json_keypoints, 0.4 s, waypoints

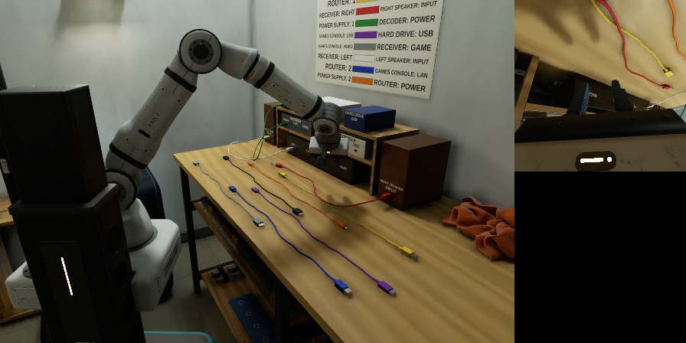R 308 -587 95, 55 -15 -82, 25 97 -1, 36. Base. Camera -763 -423 491, 93 6 -36, 5 -100 -3
{"arm": {"points": [241.1, -569.2, 193.0, 300.5, -614.2, 94.9, 314.7, -560.3, 94.6]}, "base": [0.0, 0.0, 0.000]}

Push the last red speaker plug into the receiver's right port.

{"arm": {"points": [349.1, -529.7, 183.5, 422.7, -542.1, 85.5, 410.4, -487.8, 85.1]}, "base": [0.1, 0.0, 0.000]}
